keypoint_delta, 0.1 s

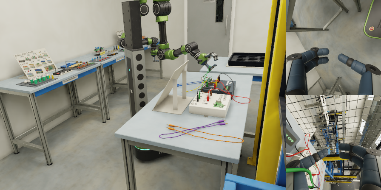R 494 399 1565, 68 9 -73, 4 -100 -9, 24, tips 0 -21 129, 12 20 130, -12 20 130. L 151 566 2485, 50 84 20, -78 54 -32, 20, tips 0 19 130, 12 -18 131, -12 -18 131. Base. Camera 1505, -3 36 93, 100 7 0

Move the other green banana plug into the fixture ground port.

R493501504497523503501489497t500487500i500511500m500511500 L500500500504498501497502498t500501500i500500500m500500500 B500500500
